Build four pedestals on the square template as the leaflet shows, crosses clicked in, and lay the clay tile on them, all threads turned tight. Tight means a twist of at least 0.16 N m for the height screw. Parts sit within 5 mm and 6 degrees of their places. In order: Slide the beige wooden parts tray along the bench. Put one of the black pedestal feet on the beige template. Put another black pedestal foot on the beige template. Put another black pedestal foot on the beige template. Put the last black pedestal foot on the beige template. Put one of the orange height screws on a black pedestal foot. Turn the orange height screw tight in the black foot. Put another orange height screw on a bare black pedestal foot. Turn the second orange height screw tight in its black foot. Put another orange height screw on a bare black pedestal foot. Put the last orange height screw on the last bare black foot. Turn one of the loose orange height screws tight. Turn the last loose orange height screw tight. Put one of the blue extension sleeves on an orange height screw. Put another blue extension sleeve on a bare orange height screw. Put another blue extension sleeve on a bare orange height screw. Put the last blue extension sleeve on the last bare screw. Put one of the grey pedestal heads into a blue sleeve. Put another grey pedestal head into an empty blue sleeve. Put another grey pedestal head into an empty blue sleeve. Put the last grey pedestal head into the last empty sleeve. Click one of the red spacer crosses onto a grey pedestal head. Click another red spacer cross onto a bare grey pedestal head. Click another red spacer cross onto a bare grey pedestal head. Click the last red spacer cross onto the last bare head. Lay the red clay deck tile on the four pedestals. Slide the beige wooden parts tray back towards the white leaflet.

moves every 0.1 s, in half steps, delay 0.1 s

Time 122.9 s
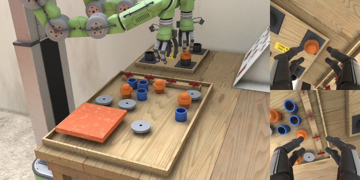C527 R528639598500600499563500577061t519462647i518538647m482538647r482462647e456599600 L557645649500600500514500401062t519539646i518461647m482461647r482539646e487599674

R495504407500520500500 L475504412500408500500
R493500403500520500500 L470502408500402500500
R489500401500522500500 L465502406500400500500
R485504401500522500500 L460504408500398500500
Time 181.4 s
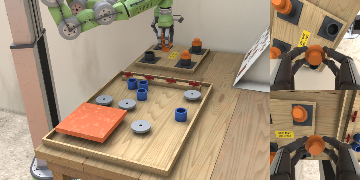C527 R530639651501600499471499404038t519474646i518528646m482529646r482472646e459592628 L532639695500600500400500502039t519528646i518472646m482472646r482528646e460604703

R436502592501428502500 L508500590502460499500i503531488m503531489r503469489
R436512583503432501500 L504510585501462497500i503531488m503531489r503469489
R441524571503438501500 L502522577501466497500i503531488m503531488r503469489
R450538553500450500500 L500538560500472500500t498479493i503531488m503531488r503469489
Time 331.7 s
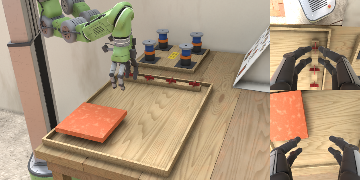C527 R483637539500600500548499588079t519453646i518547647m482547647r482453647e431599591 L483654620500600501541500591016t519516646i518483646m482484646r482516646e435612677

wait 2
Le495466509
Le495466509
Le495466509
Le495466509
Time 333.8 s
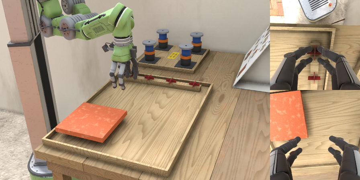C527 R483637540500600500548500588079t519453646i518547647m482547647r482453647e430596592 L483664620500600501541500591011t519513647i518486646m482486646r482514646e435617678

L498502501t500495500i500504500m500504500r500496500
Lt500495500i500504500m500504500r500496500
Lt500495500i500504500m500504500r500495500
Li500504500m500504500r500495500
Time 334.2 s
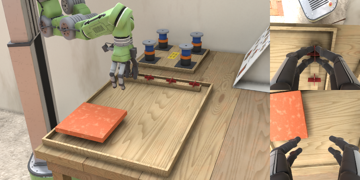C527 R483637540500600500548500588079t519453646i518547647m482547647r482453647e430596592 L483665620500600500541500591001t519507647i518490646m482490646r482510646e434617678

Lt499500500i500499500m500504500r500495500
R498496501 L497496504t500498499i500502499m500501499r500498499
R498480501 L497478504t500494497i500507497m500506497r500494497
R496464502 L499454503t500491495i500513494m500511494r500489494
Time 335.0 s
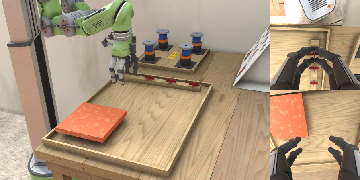C527 R483632540500600500548500588076t519455647i518546647m482546647r482454647e430593592 L483649620500600500541500591000t519505646i518491646m482493646r482507646e435611677

R562498545500498500500t500512500i500488500m500488500r500512500 L546414540500488500500
R579498561500496500500t500512500i500488500m500488500r500512500 L560438555500484500500
R591498576t500512500i500488500m500488500r500512500 L566466566501480502500
R593496586499496498500t500512500i500488500m500488500r500512500 L566488570500478500500
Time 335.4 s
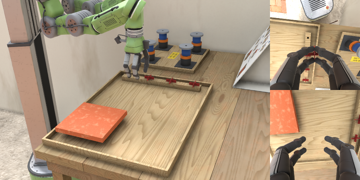C527 R497632550500600500546500589047t519470647i518533647m482532647r482468647e437593593 L494633629500600500532500595000t519505646i518491646m482493646r482507646e441599679

R589496595499496498500t500512500i500488500m500488500r500512500 L566498575500478500500
R584496599499496498500t500505500i500489500m500490500r500510500 L563498578500478500500
R581496605t500505500i500495500m500494500r500505500 L559498580502478499500
R576500610501496497500t500501499i500498499m500498499r500502499 L555498580502480499500
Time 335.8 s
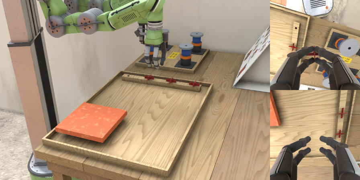C527 R517632569500600499544501590022t519481647i518519647m482519647r482481647e448593599 L508633645499600499516501599000t519505646i518491646m482493646r482507646e448597685

R567512610t500507498i500493497m500492497r500507497 L550498580502480499500
R556526606502496499500t500501500i500498500m500499500r500502500 L544500576500482500500
R541544589t500505499i500492498m500492498r500508498 L535498563499484498500
R528558566t500509497i500485495m500485495r500515495 L523498547501488497500
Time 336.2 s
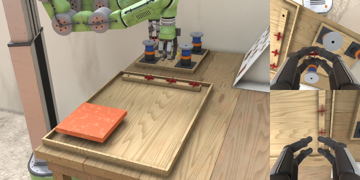C527 R531636591499600500542500591014t519485646i518515646m482515646r482485645e458594607 L519633660499600500503500600000t519505646i518491646m482493646r482507646e454597692

R513566536t500498501i500502501m500502501r500498501 L510498524
R503564512
R496552500
R495538498
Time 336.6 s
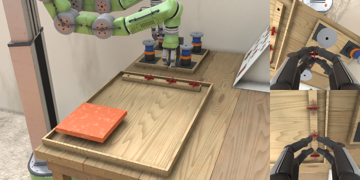C527 R534649598500600500542500591013t519485646i518514646m482514646r482486646e460603611 L522633665500600500499500600000t519505646i518491646m482493646r482507646e455597694

R497520499
R499504503499498498500
L497498504
hold
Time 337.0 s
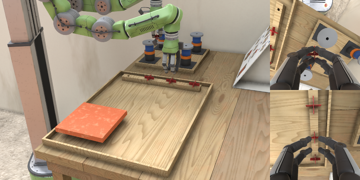C527 R534653598500600500541500591017t519484647i518516647m482516647r482484646e459606611 L521633665500600500499500600000t519505646i518491646m482493646r482507646e455597694

hold
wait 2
R496518502
R495538503
R495546503
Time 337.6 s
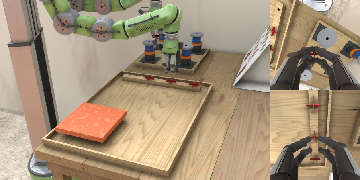C527 R534654597501600500541500591017t519484647i518517647m482516647r482484646e458606611 L521633665500600500499500600000t519505646i518491646m482493646r482507646e455597694

R496538502t500503500i500497500m500497500r500502500
R496532502t500505500i500495500m500495500r500505500
R496524502t500505500
R498512501t500505500i500495500m500495500r500505500
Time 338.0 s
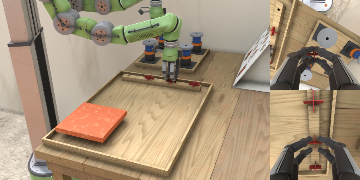C527 R533663598500600500541500591013t519486647i518515647m482515647r482485647e457611611 L521633665500600500499500600000t519505646i518491646m482493646r482507646e455597694

Rt500505500i500495500m500495500r500505500
Rt500505500i500495500m500495500r500505500
Rt500505500i500495500m500495500r500505500
Rt500502500i500497500m500495500r500505500
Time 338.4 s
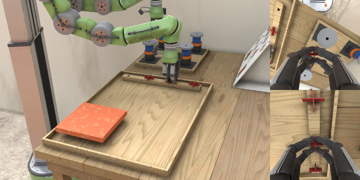C527 R533665597500600500541500591001t519492647i518509647m482509647r482491647e457611611 L521633665500600500499500600000t519505646i518491646m482493646r482507646e455597694

Rt500503498i500495498m500495498r500504498
R496496502t500506496i500490495m500491495r500509495
R496478502t500510495i500486493m500487493r500513493
R498452501t500509496
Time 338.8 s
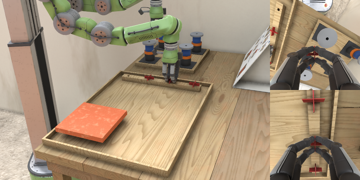C527 R533665598500600500541500591000t519493646i518507647m482507646r482493646e457611611 L521633665500600500499500600000t519505646i518491646m482493646r482507646e455597694

R498424501
R496404506 L498498505
R497394526 L503498516498504501500
R498396550 L510498533498508501500
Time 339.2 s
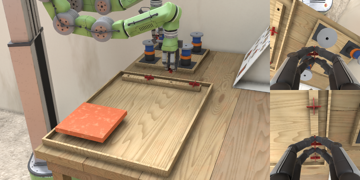C527 R533648598501600500541500591000t519494646i518507646m482506646r482493646e458606611 L522633665500600500499500600000t519505646i518491646m482493646r482507646e455597694

R496414578 L517498552500512500500
R494436601501502502500 L522500567500514500500
R489466614 L524498577500516500500
R485486619 L524498582499518498500
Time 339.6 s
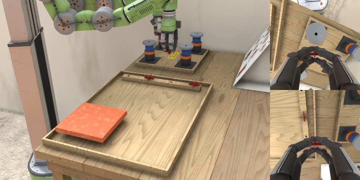C527 R533633615501600500542499591000t519494646i518507646m482506646r482493646e459596617 L526633676499600500508500600000t519505646i518491646m482493646r482507646e457597699

R476496619 L523498582501520497500
R470498617 L518498582502520499500
R465498615500502500500 L515496582500518500500
R462500612 L514498582500518500500
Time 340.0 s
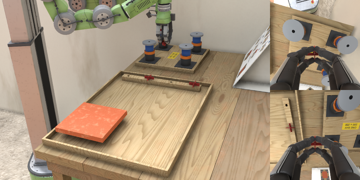C527 R528632639501600500542500591000t519494646i518507646m482506646r482493646e457596628 L531633693500600500522500598000t519505646i518491646m482493646r482507646e459596707

R458498610 L511498586502518499500
R452500606 L508500585502518499500
R450508598 L504508581500518500500
R449518587501502502500 L502516572500518500500
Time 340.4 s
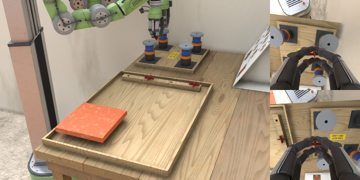C527 R520632662501600499543500590000t519494646i518507646m482506646r482493646e452598638 L534633711500600500534500594000t519505646i518491646m482493646r482507646e460594715

R457522568 L500522558502514499500
R467520547 L499520543502510499500
R480514523 L497512521
L498504505
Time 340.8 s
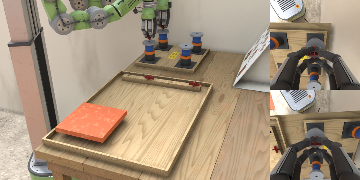C527 R512637676500600499544501590000t519494646i518507646m482506646r482493646e447602644 L534637722500600500543500590000t519505646i518492646m482493646r482507646e460596721

hold
Re490462494 Le488456499
hold
hold
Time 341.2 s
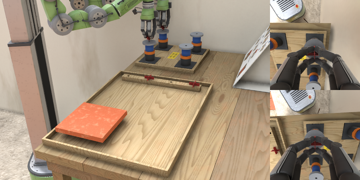C527 R512637676500600500544500590000t519494646i518507646m482506646r482493646e446600644 L534638722500600500543500590000t519505646i518492646m482493646r482507646e460597721

hold
L497498499
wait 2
R497498499
hold
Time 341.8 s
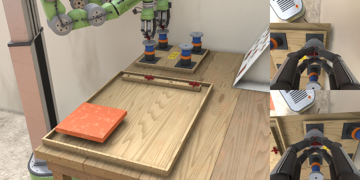C527 R512637676500600500544500590000t519494646i518507646m482506646r482493646e445597643 L534638723500600500543500590000t519505646i518492646m482493646r482507646e460597721

Re496488497 L496498497i499513494m499511495r499489495e491456500
R498498496 L496498495
hold
hold
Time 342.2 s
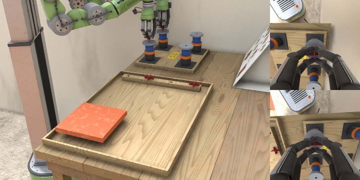C527 R512637676500600500544500590000t519494646i518507646m482506646r482493646e445597643 L534638722500600500543500590000t519505646i518492646m482493646r482507646e458591721

R497500499
hold
R497502499502498499500 L498498501500502500500
R496504497502496499500 L495500503500508500500
R496510495500496500500 L494502501500510500500
